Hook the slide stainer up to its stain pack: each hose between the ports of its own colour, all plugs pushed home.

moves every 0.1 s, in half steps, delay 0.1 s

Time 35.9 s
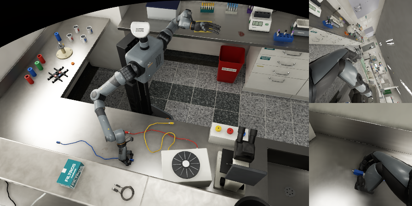C554 R434879397544589489464506407006t519529606i525558608m506544574r487540566e376818500 L588742577545482413412476459096t517513622i529394623m506393625r482393621e530799675

Rm500500497r500500497
Rt499505499m500500497r500500497
Rm500500497
Rm500500497r500500497
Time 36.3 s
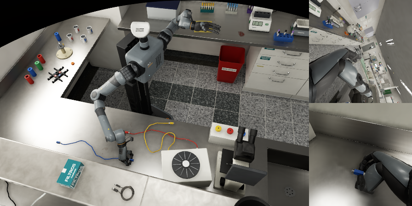C554 R434879397544589489464506407005t519530606i525558608m506544571r487540563e376818500 L588742577545482413412476459096t517513622i529394623m506393625r482393621e530799675

R498504498t500509497i499490495m500500497
R498494498t501514495i499485492m500500497r500500497
R498486498t502515494i499485491m500500497r500501498
R498476498t503515494i499487493m500500497r500501498
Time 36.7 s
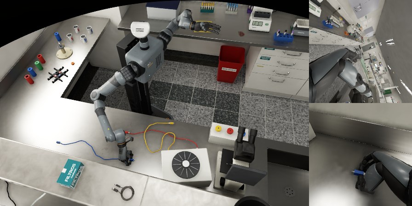C554 R434878397544589489464507407003t516531607i525556607m506544566r487541559e376817500 L588742577545482413412476459096t517513622i529394623m506393625r482393621e530799675

R500470500t504511496i500492496m500500497r500501498
R500468502t504508497i500495498m500501498r500501498e496494503
R500474502
R500488500r500501499
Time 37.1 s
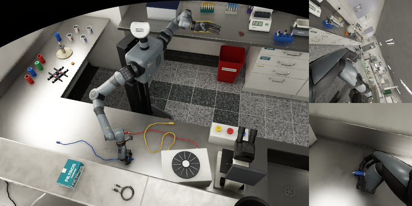C554 R434872397544589489464506407003t516531607i525556608m506545563r487542557e375816500 L588741577545482413412476459096t517513622i529394623m506393625r482393621e530798675

hold
hold
hold
R496470499
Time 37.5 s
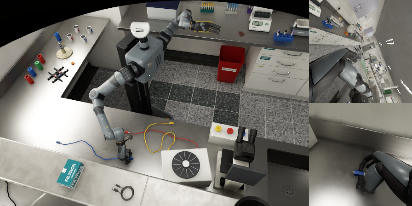C554 R434871397544589489464506407004t516531607i525556608m506545563r486543556e375816500 L588741577545482413412476459096t517513622i529394623m506393625r482393621e530798675

R491438497504502497500
R498416502511506492500
R511408504516512487500
R530416507521516482500t503509496i499493497
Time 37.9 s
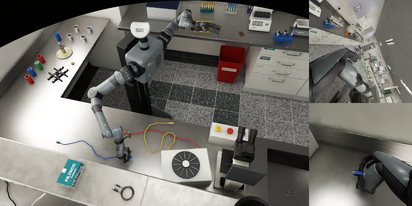C554 R433860397546589491462511408004t516531607i525556608m506545563r486543556e373811499 L588741577545482413412476459096t517513622i529394623m506393625r482393621e530798675

R544436511525518482500t504511495i499492496e511496466
R553454514527520481500t504513494i499490495e514498461
R559466515528522483500t504514493i499489494e517496457
R564478518526522484500t505516492i499487493e520498458
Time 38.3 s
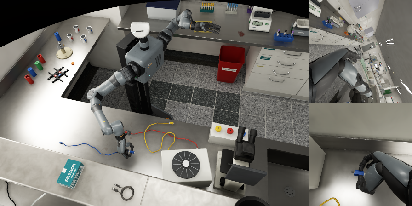C554 R442845399557582499453532418003t516531607i525556608m506545563r486543556e374808493 L588742577545482413412476459096t517513622i529394623m506393625r482393621e530799675

R566484520526522486500t504511495i499491496
R570490521526524486500t504512494i499490495
R574494520524524488500t504508497i499494498
R578500522525526490500t504509496i499493497
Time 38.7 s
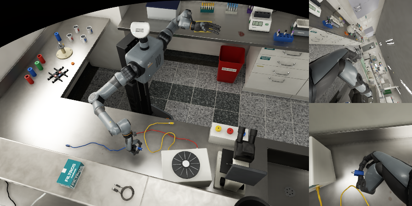C554 R456841404566575504445552435003t516531607i525556608m506545563r486543556e379808483 L588741577545482413412476459096t517513622i529394623m506393625r482393621e530799675

R583502523525528490500t504508496i499494497
R587506522523528490500t504509496i499493496
R587510524521530493500t504511495i499491495
R591514526519532495500t504509496i500493496e558506448
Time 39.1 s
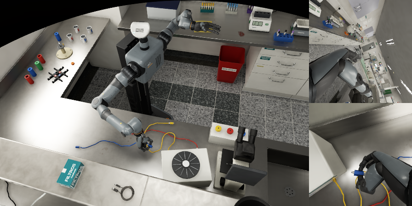C554 R474842408572570502438566458003t517531607i525556609m506545563r486543556e387807472 L588742577545482413412476459096t517513622i529394623m506393625r482393621e530799675

R593516525518534497500t504511495i499491495e563514451
R595518525516534497500t504512494i499490494e572518454
R598522527514534498500t504514493i499488493e580520457
R600526526510536500500t504513494i499489494e589530463
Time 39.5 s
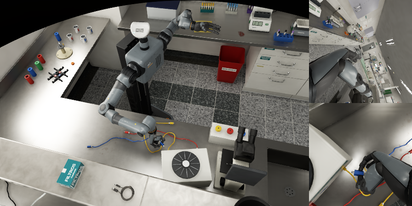C554 R497846414573568492431571486003t517531607i525556608m506545563r486543556e405810459 L588741577545482413412476459096t517513622i529394623m506393625r482393621e530798675

R599528524506538501500t504514494
R601532524504538501500t502513495i499488493
R597534521500538502500t502514495i499487493
R587534514498534502500t503515493i499485491
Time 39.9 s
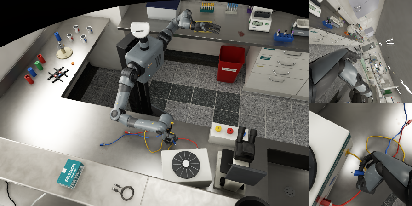C554 R516852418568570477430571506003t516532607i525556608m506545563r486543556e422816455 L588741577545482413412476459096t517513622i529394623m506393625r482393621e530798675

R574534508496530503500t505517492i499484490
R555532499496522501500
R531526493496514501500
R513516492
